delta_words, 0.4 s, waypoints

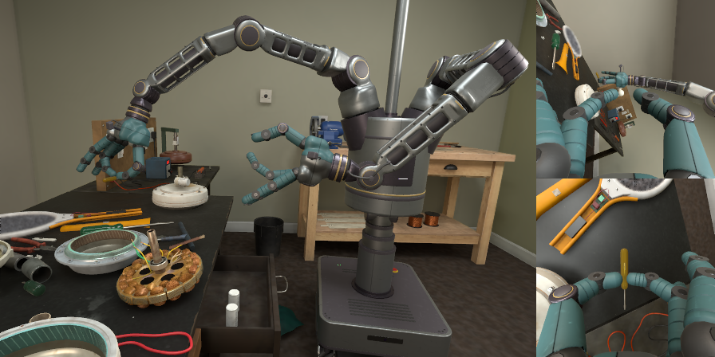R -566 264 1152, -28 92 -27, -93 -18 33, 7, tips 0 -21 208, 37 128 231, 0 14 210, -37 128 231. L -30 113 973, -97 -18 17, 22 -94 26, 32, tips 0 32 232, 37 -164 206, 0 -29 234, -37 -164 206. Camera 496, 1 21 98, 100 -4 0

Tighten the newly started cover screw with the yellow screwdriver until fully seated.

R right 90 up 44 near 20 tipnear 3 ccw 10 tipright 8 close 7t500506496i500498501m500490496r500498501 L left 43 up 1 away 28 tipnear 2 ccw 3 tipleft 2 close 1t500500500i500500499m500500501r500500499
